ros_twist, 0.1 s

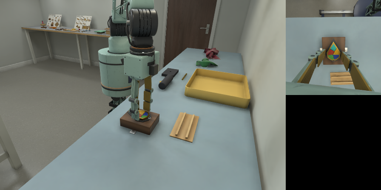R 495 -582 75, 0 0 -100, 15 99 0, 73. Camera 759 -1137 462, -38 81 -46, 90 43 2

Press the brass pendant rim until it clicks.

twist: {linear: {x: 0.003, y: 0.003, z: -0.010}, angular: {x: 0.00, y: 0.00, z: 0.00}}
gripper: {position: 0.073}
